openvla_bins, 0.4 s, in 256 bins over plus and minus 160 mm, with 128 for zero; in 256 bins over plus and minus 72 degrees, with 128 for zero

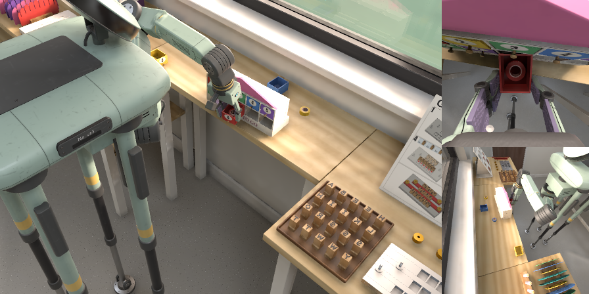R 29 -109 1375, 15 51 85, 82 42 -39, 49. Base. Camera 1862, 2 -70 -71

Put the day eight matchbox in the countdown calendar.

134 114 135 120 130 139 96 128 128 128
